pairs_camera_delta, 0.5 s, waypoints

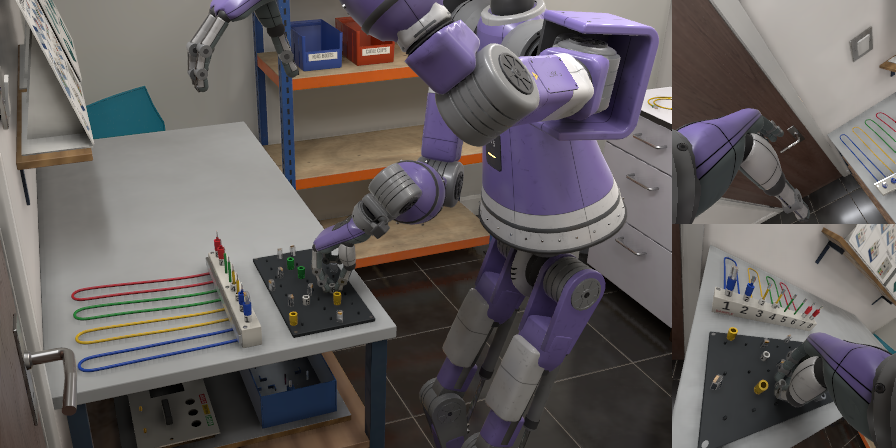R -3 109 1453, 1 90 45, -95 -14 29, 3, tips 15 39 124, 24 59 126, 6 56 125, -10 41 63. L -111 -187 990, 1 89 45, 94 -16 31, 96, tips 15 12 123, 21 -106 124, 4 -106 125, -13 -107 122. Base. Camera 773, -1 -89 -45

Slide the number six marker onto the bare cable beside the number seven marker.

R: position x=-58 y=-57 z=-18 rotation rx=+0.2 ry=-24.2 rz=-12.4 grip=-3 thumb thumb_x=+0 thumb_y=+6 thumb_z=-1 index index_x=-1 index_y=-4 index_z=-1 middle middle_x=+0 middle_y=-3 middle_z=-1 ring ring_x=+0 ring_y=+1 ring_z=-5 | L: position x=+0 y=+0 z=+0 | base forward=+0 left=+0 turn_left=+0.0
